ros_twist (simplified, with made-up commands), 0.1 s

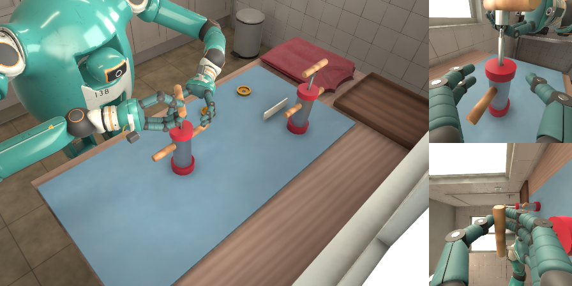R 489 -71 1139, 68 73 2, 3 0 -100, 14, tips 0 -17 145, 12 14 146, -12 14 146. L 455 4 1045, 27 -94 -19, -96 -28 -1, 84, tips 0 51 145, 12 -50 147, -12 -49 147. Base. Camera 893 -536 1683, -36 57 -73, 82 57 4

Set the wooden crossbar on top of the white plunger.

right_twist: {linear: {x: -0.003, y: 0.000, z: -0.038}, angular: {x: 0.04, y: -0.01, z: 0.00}}
right_gripper: {position: 0.000}
right_thumb: {thumb_x: 0.000, thumb_y: 0.000, thumb_z: 0.000}
right_index: {index_x: 0.000, index_y: 0.000, index_z: 0.000}
right_middle: {middle_x: 0.000, middle_y: 0.000, middle_z: 0.000}
left_twist: {linear: {x: 0.026, y: -0.085, z: -0.018}, angular: {x: 0.06, y: 0.01, z: 0.00}}
left_gripper: {position: 0.084}
left_thumb: {thumb_x: 0.000, thumb_y: 0.000, thumb_z: 0.000}
left_index: {index_x: 0.000, index_y: 0.000, index_z: 0.000}
left_middle: {middle_x: 0.000, middle_y: 0.000, middle_z: 0.000}
cmd_vel: {linear: {x: 0.000, y: 0.000}, angular: {z: 0.00}}
